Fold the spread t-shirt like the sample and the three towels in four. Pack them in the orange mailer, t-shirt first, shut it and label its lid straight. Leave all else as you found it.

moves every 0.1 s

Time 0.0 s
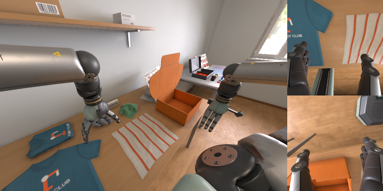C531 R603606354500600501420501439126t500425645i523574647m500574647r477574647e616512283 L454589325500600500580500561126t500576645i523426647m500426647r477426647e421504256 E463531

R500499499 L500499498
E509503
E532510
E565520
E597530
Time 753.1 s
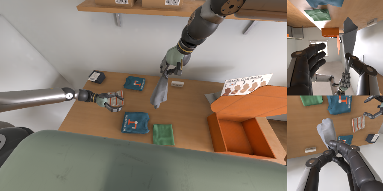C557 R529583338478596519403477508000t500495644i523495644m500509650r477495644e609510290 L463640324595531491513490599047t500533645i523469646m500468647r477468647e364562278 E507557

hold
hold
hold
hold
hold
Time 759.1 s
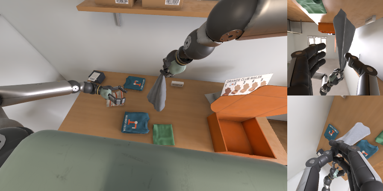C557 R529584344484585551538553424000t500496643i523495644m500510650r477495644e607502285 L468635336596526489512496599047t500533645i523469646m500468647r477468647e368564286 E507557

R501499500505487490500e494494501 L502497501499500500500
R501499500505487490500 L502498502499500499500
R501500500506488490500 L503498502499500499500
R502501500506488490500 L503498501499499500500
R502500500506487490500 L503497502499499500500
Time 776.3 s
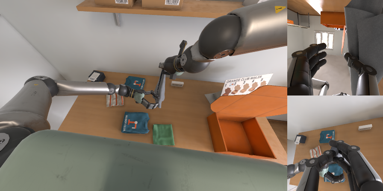C557 R530585348487573567596525491000t500496643i523495644m500510650r477495644e603499286 L521636327595517475526500597043t500531645i523470646m500471647r477471647e394580310 E507557

hold
hold
hold
hold
hold
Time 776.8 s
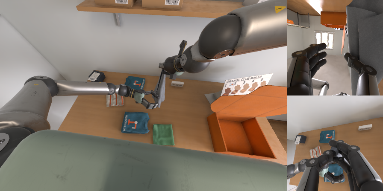C557 R530585348487573567596525491000t500496643i523495644m500510650r477495644e603499286 L521636327595517475526500597043t500531645i523470646m500471647r477471647e394580310 E507557

hold
hold
hold
hold
hold
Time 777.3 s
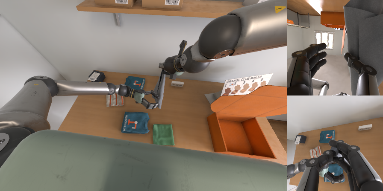C557 R530585348487573567596525491000t500496643i523495644m500510650r477495644e603499286 L521636327595517475526500597043t500531645i523470646m500471647r477471647e394580310 E507557

hold
hold
hold
hold
hold
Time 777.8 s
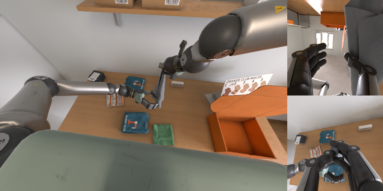C557 R530585348487573567596525491000t500496643i523495644m500510650r477495644e603499286 L521636327595517475526500597043t500531645i523470646m500471647r477471647e394580310 E507557

hold
hold
hold
hold
hold
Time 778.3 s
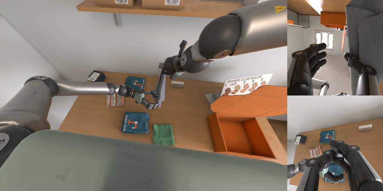C557 R530585348487573567596525491000t500496643i523495644m500510650r477495644e603499286 L521636327595517475526500597043t500531645i523470646m500471647r477471647e394580310 E507557

hold
hold
hold
hold
hold
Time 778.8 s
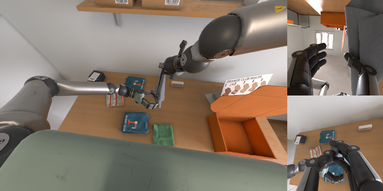C557 R530585348487573567596525491000t500496643i523495644m500510650r477495644e603499286 L521636327595517475526500597043t500531645i523470646m500471647r477471647e394580310 E507557

hold
hold
hold
hold
hold
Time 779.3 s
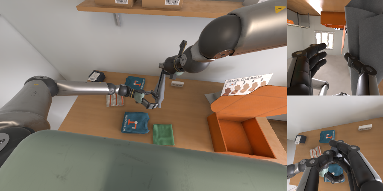C557 R530585348487573567596525491000t500496643i523495644m500510650r477495644e603499286 L521636327595517475526500597043t500531645i523470646m500471647r477471647e394580310 E507557

hold
hold
hold
hold
hold
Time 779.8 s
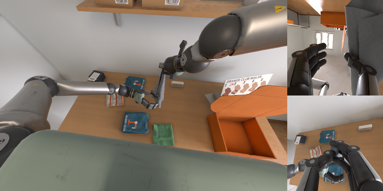C557 R530585348487573567596525491000t500496643i523495644m500510650r477495644e603499286 L521636327595517475526500597043t500531645i523470646m500471647r477471647e394580310 E507557

hold
hold
hold
hold
hold
hold
